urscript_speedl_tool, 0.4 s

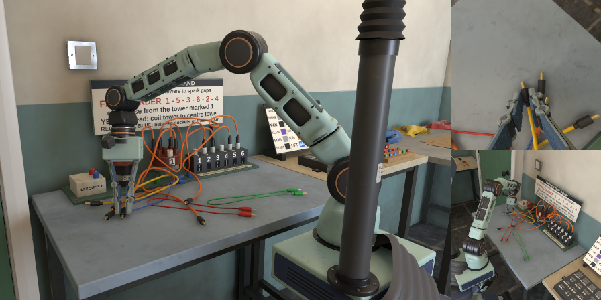R -261 360 858, 2 97 -23, -100 0 -10, 14. Base. Camera 387, 0 23 97, 100 -2 0

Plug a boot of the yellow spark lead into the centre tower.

speedl(in_tool([0.004, 0.000, -0.027, 0.00, -0.02, 0.00]), a=5)
rq_move(255)
set_base([0.000, 0.000, 0.000])
